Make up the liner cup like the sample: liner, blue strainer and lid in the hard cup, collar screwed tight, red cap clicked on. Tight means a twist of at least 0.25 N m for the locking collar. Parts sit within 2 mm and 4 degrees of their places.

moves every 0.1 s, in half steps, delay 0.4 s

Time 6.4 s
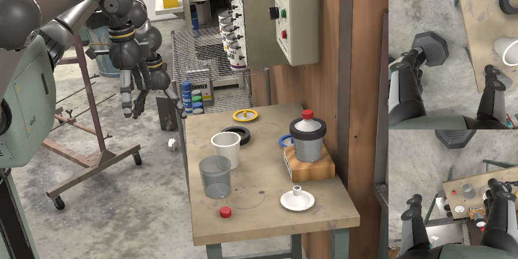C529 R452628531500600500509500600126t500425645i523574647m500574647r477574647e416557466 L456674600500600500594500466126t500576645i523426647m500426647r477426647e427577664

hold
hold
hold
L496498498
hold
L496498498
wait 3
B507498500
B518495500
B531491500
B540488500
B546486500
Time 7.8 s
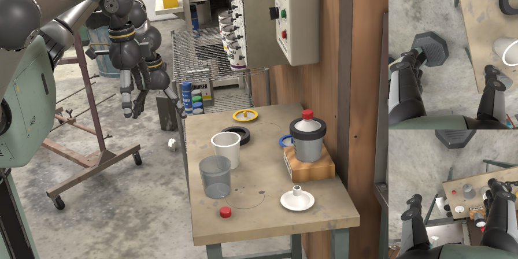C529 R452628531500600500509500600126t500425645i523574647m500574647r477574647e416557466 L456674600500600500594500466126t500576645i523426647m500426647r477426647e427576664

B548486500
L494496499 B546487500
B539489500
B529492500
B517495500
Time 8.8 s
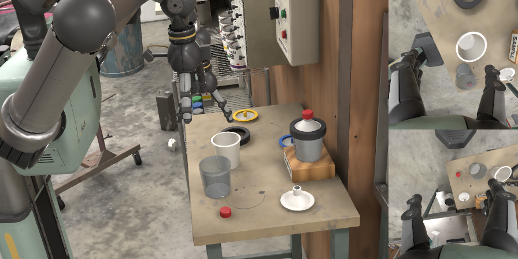C529 R486629518499600500509500600126t500425645i523574647m500574647r477574647e450557453 L490674587500600500594500466126t500576645i523426647m500426647r477426647e461576651

hold
hold
hold
hold
hold
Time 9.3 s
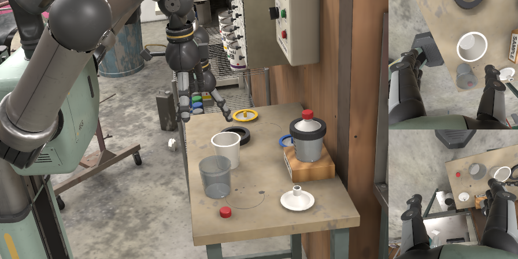C529 R486628518500600500509500600126t500425645i523574647m500574647r477574647e450557453 L490673587500600500594500466126t500576645i523426647m500426647r477426647e461576651

R504510482t500502500i500498500m500498500r500498500e493498491 L516506497500492500500t500497500i500503500m500503500r500503500
R509522465t500506500i500494500m500494500r500494500e484496479 L536514497500484500500t500494500i500506500m500506500r500506500
R515532445t500509500i500491500m500491500r500491500e473492468 L552526496500474500500t500491500i500509500m500509500r500509500
R518540431t500510500i500490500m500490500r500490500e465492463 L557532495502466500500t500496500i500504500m500504500r500504500
R518544425t500509499i500490499m500490499r500490499e475506458 L540536497502472498500t500497500i500504500m500504500r500504500
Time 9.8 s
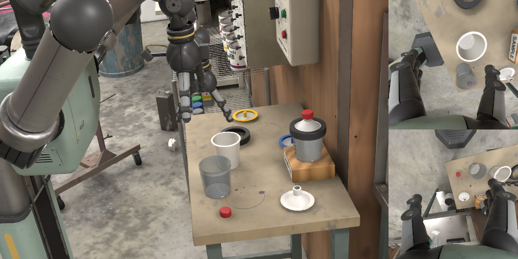C529 R486628518500600500509500600126t500425645i523574647m500574647r477574647e450557453 L490674587500600500594500466126t500576645i523426647m500426647r477426647e461576651

R516542427t500508499i500490499m500490499r500490499e492520455 L522534498500482498500t500498500
R513534443500498498500t500506500i500490500m500490500r500490500e499520464 L506520499t500497500
R509524461t500506500i500489500m500489500r500489500 Lt500499500
R504510480t500507500i500489500m500489500r500489500 Lt500492502i500505501m500505501r500505501
R499502494t500508500i500488500m500488500r500488500 Lt500499500i500501500m500501500r500501500
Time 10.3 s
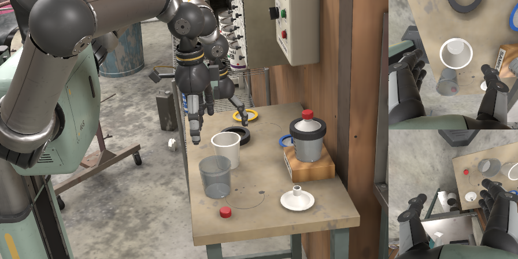C529 R490638503499600500509500600106t500436645i523561647m500561647r477561647e444556444 L503681586500600500599500488116t500568645i523435647m500435647r477435647e468580646

Rt500509500i500489500m500489500r500489500 Lt500495500i500502500m500502500r500502500
Rt500510500i500489500m500489500r500489500 Lt500502498i500498499m500498499r500498499
Rt500510500i500489500m500489500r500489500 Lt500502499
Rt500510499i500495500m500495500r500495500
R496498500t500510499i500495500m500495500r500495500
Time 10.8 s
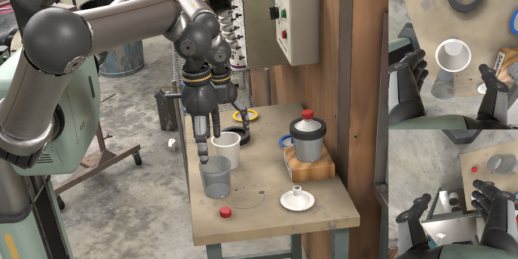C529 R493644494500600500508500600081t500445645i523544646m500544646r477544646e443559438 L504684586500600500600500491106t500563646i523439647m500439647r477439647e470581645

Rt500510500i500496500m500496500r500496500
Rt500511500
Rt500503500
Rt500510498i500493499m500493499r500493499
Rt500502500i500499500m500499500r500499500
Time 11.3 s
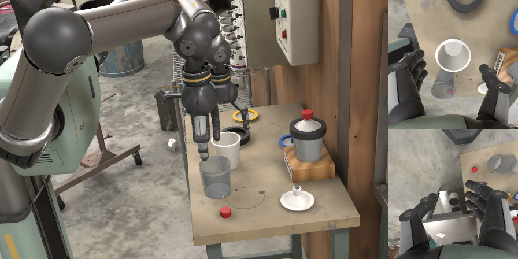C529 R493644494500600500508500600055t500459645i523532647m500532647r477532647e443559438 L504684586500600500600500491109t500564645i523437646m500437646r477437646e470582645

Rt500502500i500499500m500499500r500499500 L498508500
Rt500501500i500502500m500502500r500502500 L498526502e516532503
R498498500t500501500i500502500m500502500r500502500 L498540502e520544506
L498542502
L498532500
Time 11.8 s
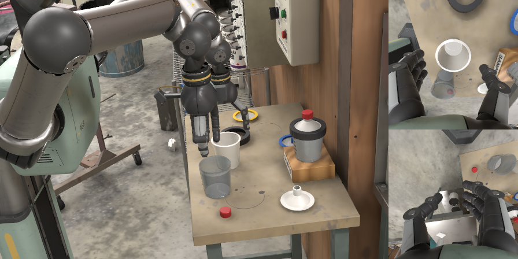C529 R493644494500600500508500600038t500470644i523526646m500526646r477526646e443559438 L504684586500600500600500491109t500564645i523437646m500437646r477437646e470581645

L498522500
L496512498
hold
hold
hold
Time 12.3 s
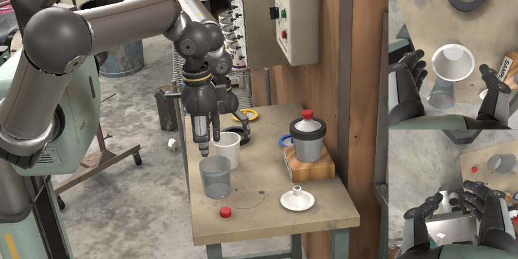C529 R493643494500600500508500600040t500470644i523528646m500528646r477528646e443559438 L504693586500600500600500491109t500564645i523437646m500437646r477437646e473589646

Lt500496500i500504500m500504500r500504500
Lt500492500i500507500m500507500r500507500
Lt500490500i500510500m500510500r500510500
Lt500491500i500511500m500511500r500511500
Lt500493500i500511500m500511500r500511500
Lt500494500i500506500m500506500r500506500
Lt500494500i500504500m500504500r500504500
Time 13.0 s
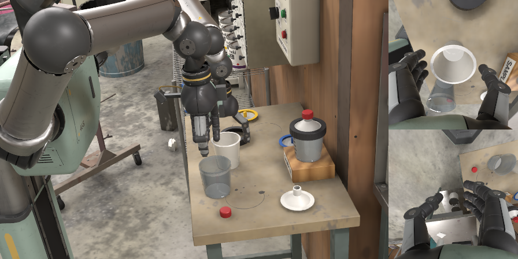C529 R493643494500600500508500600040t500470644i523528646m500528646r477528646e443559438 L504695586500600500600500491105t500562645i523439646m500439646r477439646e474590646

Lt500503500i500501500m500502500r500501500
Lt500500501i500502500m500504500r500502500
Lt500496500i500503500m500505500r500503500
L498490500
L498474500500498500500t500489500i500508500m500508500r500508500
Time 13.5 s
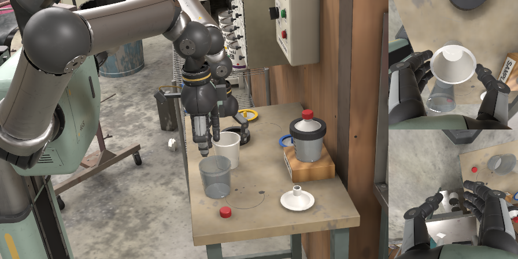C529 R493643494500600500508500600040t500470644i523528646m500528646r477528646e443559438 L504695586500600500600500491083t500552645i523453646m500451646r477453646e474590646

L498454496500492500500m500510500
L497438492500484500500i500506500m500511500r500506500
L494426479500472500500t500492500i500504500m500509500r500504500
L493420463500462500500t500494500i500502500m500507500r500502500e496458474
L491426445502456500500t500495500i500501500r500501500
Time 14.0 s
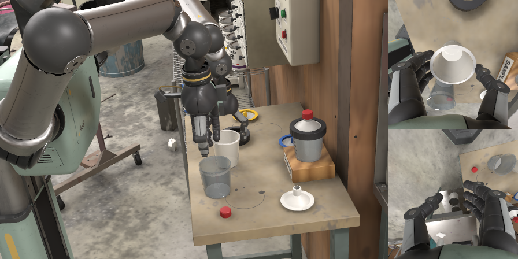C529 R493643494500600500508500600040t500470644i523528646m500528646r477528646e443559438 L504692586500600500600500492082t500552645i523457646m500452646r477457646e473589646

L486440429502452500500t500496500m500506500
L483456416500450500500t500497500e516464435
L482472410500452500500t500497500e517462423
L481484412500456500500t500497500i500501500m500505500r500501500e520476425
L483494420500464500500t500497500i500499500r500501500e524492434
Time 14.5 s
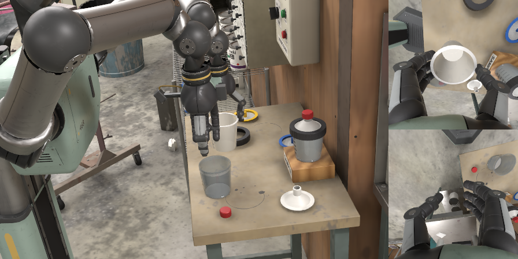C529 R493643494500600500508500600040t500470644i523528646m500528646r477528646e443559438 L502674579500600500598500520081t500553645i523459647m500454646r477459647e471579642

L487500437500474500500t500498500i500499500r500500499e523500446
L490502451498484500500r500499500e518504459
L493504469498492500500i500501500e512504475
Lm500504500r500500501
L498498500r500501500
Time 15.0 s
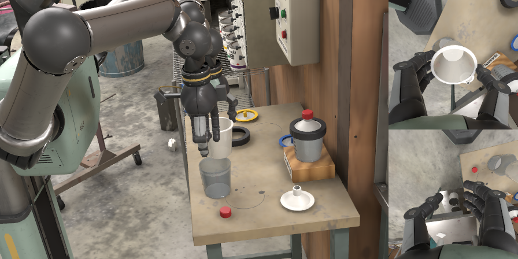C529 R493643494500600500508500600040t500470644i523528646m500528646r477528646e443559438 L498667558500600501583499556082t500554645i523459647m500454646r477459647e475572624

hold
hold
hold
hold
L498498502
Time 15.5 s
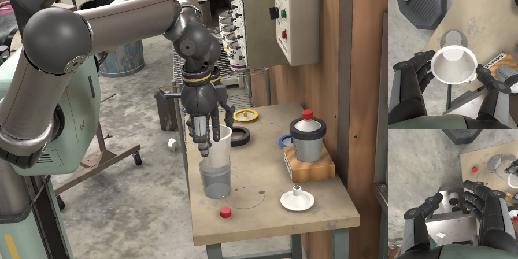C529 R493643494500600500508500600040t500470644i523528646m500528646r477528646e443559438 L497668549500600500577500564082t500554645i523459647m500454646r477458647e478572618

hold
L498498502500498500500
hold
L498500502500500500500
hold
L491504507
L485508511502500498500
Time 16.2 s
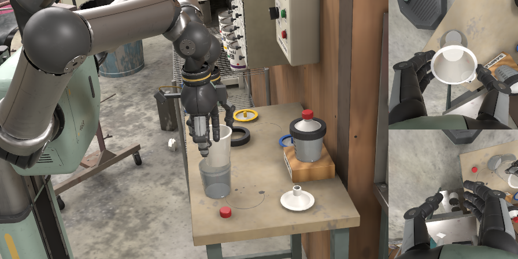C529 R493643494500600500508500600040t500470644i523528646m500528646r477528646e443559438 L497667549500600500576500565082t500554645i523459647m500454646r477459646e478572618

L485512513502500496500
L487514511502500496500
L491526507
L496540502
L498550500
L498550500
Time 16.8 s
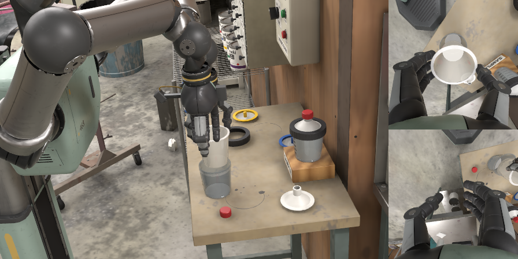C529 R493643494500600500508500600040t500470644i523528646m500528646r477528646e443559438 L495669551501600501577498564082t500554645i523459647m500454646r477459646e478573619

L498548502
L496542502e513520487
L496534500
L498526500
L498518500
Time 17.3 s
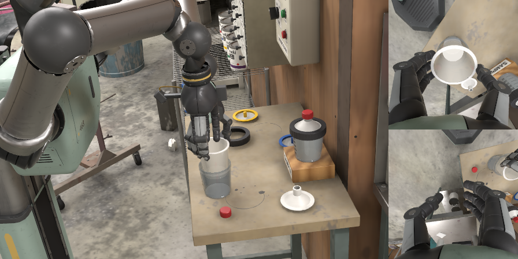C529 R493643494500600500508500600040t500470644i523528646m500528646r477528646e443559438 L494679552502600502576497564082t500554645i523459647m500454646r477459646e482579618

L498510502
L498504502
hold
hold
hold
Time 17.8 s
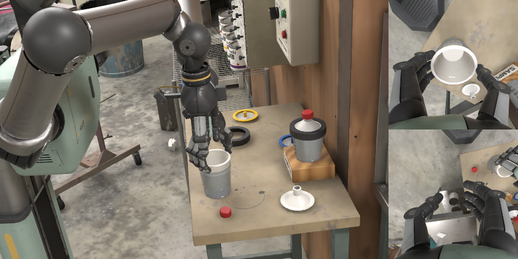C529 R493643494500600500508500600040t500470644i523528646m500528646r477528646e443559438 L494689552502600502576497564082t500554645i523459647m500454646r477459646e485583616

Lt500499500m500502500
L498500502t500501500m500500501
L498502502i500499500m500499500r500499500
L498504500t500501500m500499500
L498504500t500501500i500498500m500499500r500498500
L498504502t500502500i500498500m500498500r500498500
Lt500505500i500493500m500495500r500493500
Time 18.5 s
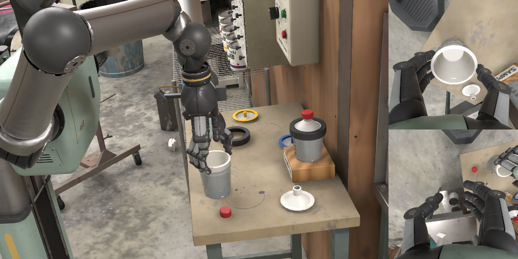C529 R493643494500600500508500600040t500470644i523528646m500528646r477528646e443559438 L494690552502600502576497564083t500555645i523459647m500454646r477459646e485584616

L500496502t500506500i500485500m500491500r500485500
L498482500t500508500i500482499m500489500r500483500
L498466500i500488500r500489500
L498456500t500503500i500496500m500496500
L496454500t500499500
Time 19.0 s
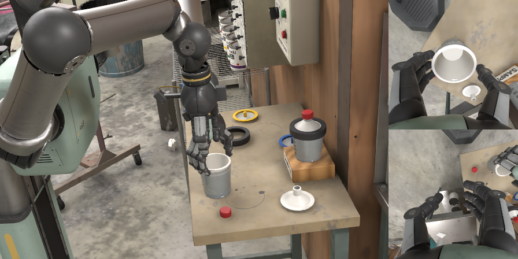C529 R493643494500600500508500600040t500470644i523528646m500528646r477528646e443559438 L494691552502600502576497564089t500557645i523455647m500450647r477455646e485584616

L496470502t500498500
L498490500
L500498500
hold
L500498502t500498500i500502500m500501500r500501500
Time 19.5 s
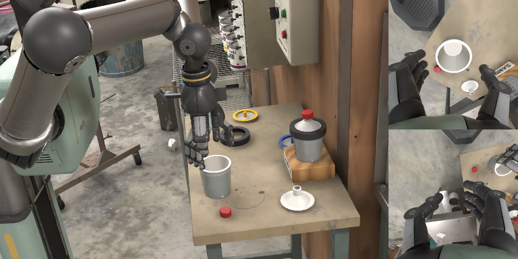C529 R493643494500600500508500600040t500470644i523528646m500528646r477528646e443559438 L494683552502600502576497564105t500563645i523439647m500440647r477440647e482580618

L513500513t500495500i500505500m500505500r500505500
L530502529502502500500t500492500i500508500m500508500r500508500
L548506544502504502500t500490500i500510500m500510500r500510500e496504522
L565508558502506502500t500491500i500511500m500511500r500511500e494506526
L575508567502508502500t500493500i500512500m500511500r500511500e496510526
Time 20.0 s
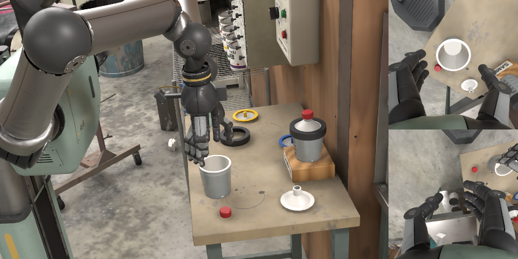C529 R493644494500600500508500600040t500470644i523528646m500528646r477528646e443559438 L494681552502600502576497564104t500561645i523440647m500440647r477440647e482579618

L578510571502510502500t500494500i500512500m500512500r500511500e500514518
L578512569504510502500t500494500i500512500m500512500r500512500e503512508
L576514569504510502500t500492500i500511500m500512500r500512500e506512499
L576514569504512504500t500491500i500511500m500511500r500512500
L578514569504512502500t500491500i500511500m500511500r500512500e517526491
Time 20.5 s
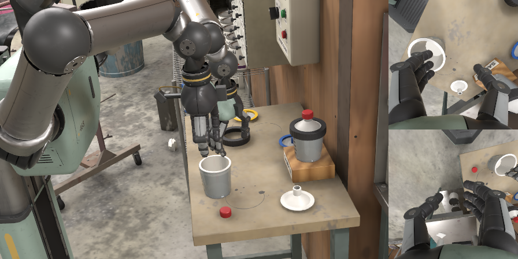C529 R493644494500600500508500600040t500470644i523528646m500528646r477528646e443559438 L509683564500600503579498561079t500551645i523454647m500454647r477454647e481581624

L578516569504510502500t500490500i500512500m500512500r500512500e523538488
L578518569504510502500t500489500i500511500m500511500r500507500
L576522569504510500500t500488500i500505500m500505500r500505500
L575524567506510501500t500488500i500504500m500504500r500504500e527548464
L567530562504508500500t500488500
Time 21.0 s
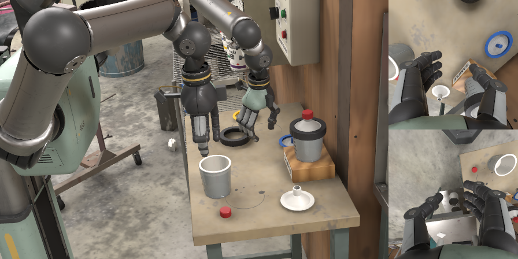C529 R493643494500600500508500600040t500470644i523528646m500528646r477528646e443559438 L529687581497600506585499553055t500542645i523470647m500469647r477470647e483585625

L558536555504508500500t500498499i500503499m500503499r500503499
L537538539t500499500i500501500m500501500r500501500e523560470
L516536521502502500500t500497500
L501522510t500498500
L498506502t500495498i500502499m500503499r500503499
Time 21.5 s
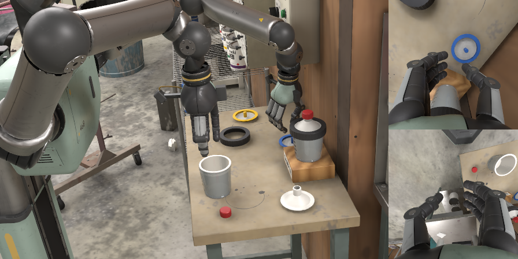C529 R493643494500600500508500600040t500470644i523528646m500528646r477528646e443559438 L551693599495599510589500545028t500527645i523481647m500481647r477480647e489596618

Lt500498500i500499500m500500499r500501500
Li500501500m500501500r500501500
Lt500496500i500502500m500501500r500502500
Lt500500501i500499500m500499500r500499500
L494506499t500500501
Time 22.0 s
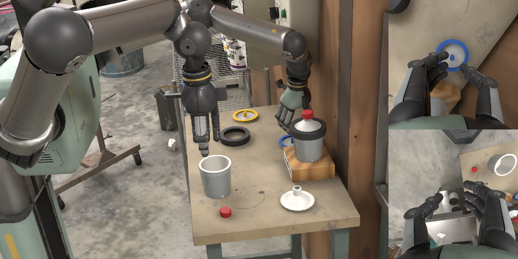C529 R493643494500600500508500600040t500470644i523528646m500528646r477528646e443559438 L558702607494599511591500542021t500522644i523483646m500483647r477482647e492605614

L492518499
L490528499
L492532501
L494528501
L496520502e504528498
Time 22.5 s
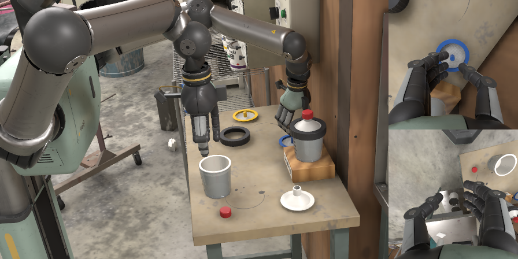C529 R493643494500600500508500600040t500470644i523528646m500528646r477528646e443559438 L558702607495599511591500542019t500520645i523483646m500483646r477483647e492606614

L496512502
L496508502
L498502500
hold
hold
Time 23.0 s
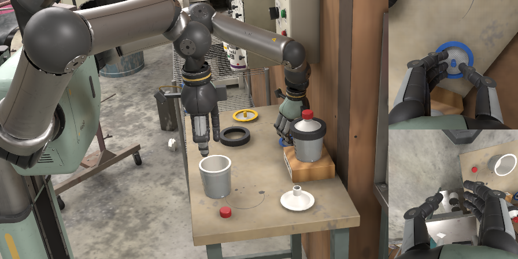C529 R493643494500600500508500600040t500470644i523528646m500528646r477528646e443559438 L557710607495599511591500542020t500520645i523482646m500482646r477482647e493610616

L496498500
hold
hold
L494498499
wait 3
Lt500495499i500503500m500502500r500503500
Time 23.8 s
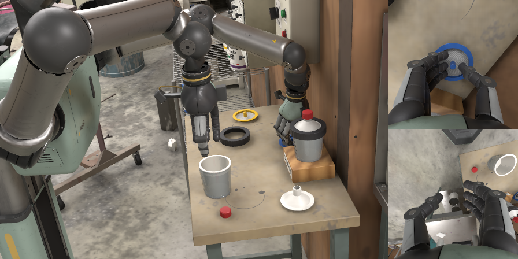C529 R493643494500600500508500600040t500470644i523528646m500528646r477528646e443559438 L557711607495599511591500542020t500520645i523482646m500482646r477482647e493612616

Lt500494499i500504500m500504500r500505500
Li500504500
Lt500495500i500505500m500504500r500505500
Lt500495500i500505500m500504500r500505500
Li500505500m500504500r500505500
Lt500501500i500505500m500499500r500505500
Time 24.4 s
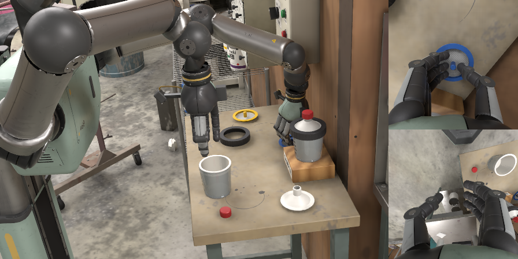C529 R493643494500600500508500600040t500470644i523528646m500528646r477528646e443559438 L557711607495599511591500542014t500516645i523484646m500485646r477485647e493612616

Li500505500r500505500
Li500505500r500505500
Lt500497499i500500499m500502500r500500499
Lt500493498i500500499m500504499r500501499
Li500500499
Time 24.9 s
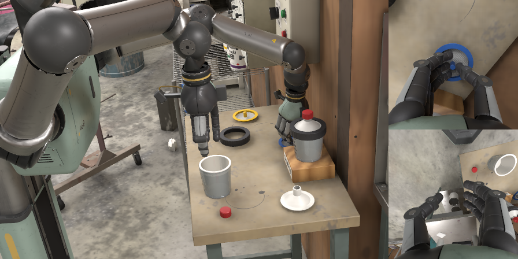C529 R493643494500600500508500600040t500470644i523528646m500528646r477528646e443559438 L557711607495599511591500542010t500514645i523491647m500486647r477492647e493612616

L496488498m500504499
L497470494
L487456483m500505498
L471450467m500506498
L452450452
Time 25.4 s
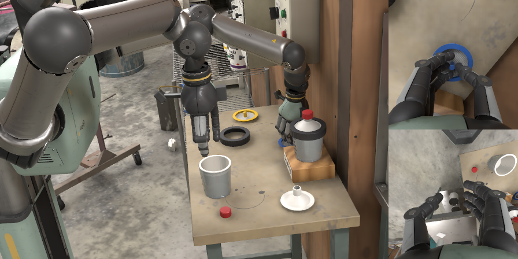C529 R493643494500600500508500600040t500470644i523528646m500528646r477528646e443559438 L557711607495599511591500542008t500511645i523494646m500486647r477495646e493612616

R496498500 L439452437500500502500
L434458430
L432462428498500502500e488456499
L430464430498500504500e491460493
L428466428e491462485
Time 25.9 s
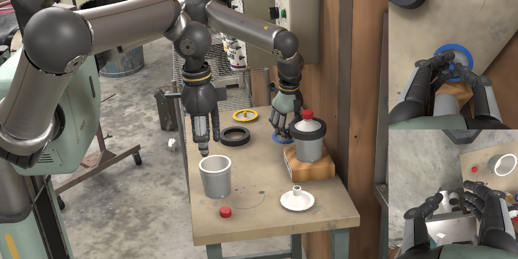C529 R493643494500600500508500600040t500470644i523528646m500528646r477528646e443559438 L550699599495599511591500542008t500511644i523494645m500485647r477495646e490603620

L428470428e492460479
L428472430498498504500
L428470428e496472474
L428472428e495466465
L428474428500500502500e497474464
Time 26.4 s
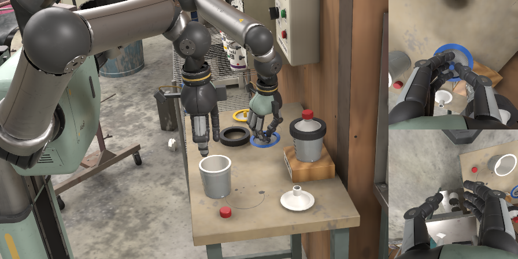C529 R493643494500600500508500600040t500470644i523528646m500528646r477528646e443559438 L531690579494599511591501542008t500511644i523494645m500485647r477495646e487592621

L428476428498500504500e501486468
L432476432e497480464
L435478438e491470459
L446484449e493478463
L457488460
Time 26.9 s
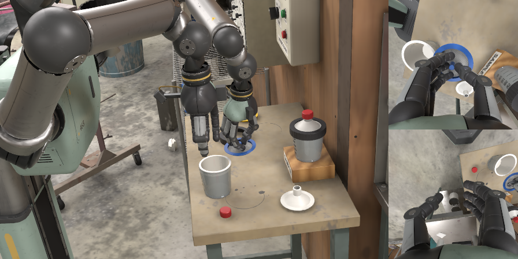C529 R493643494500600500508500600040t500470644i523528646m500528646r477528646e443559438 L512683560492599510590503543008t500511644i523494645m500485647r477495646e485583615

L474490476
hold
hold
hold
hold
